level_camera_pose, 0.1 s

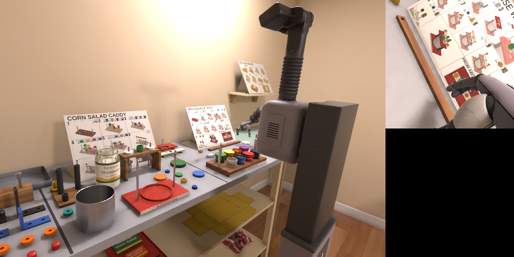R 387 375 1499, 0 100 0, -89 0 45, 72, tips 13 -3 105, 20 81 106, 5 81 106, -8 33 56. Base. Camera 1317, 1 23 97, 100 -6 0
R597594625500600500411500545072t500500500i500500500m500500500r500500500 B500500500

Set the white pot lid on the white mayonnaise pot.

R605590631500600500419500558074t500499500i500501500m500502500
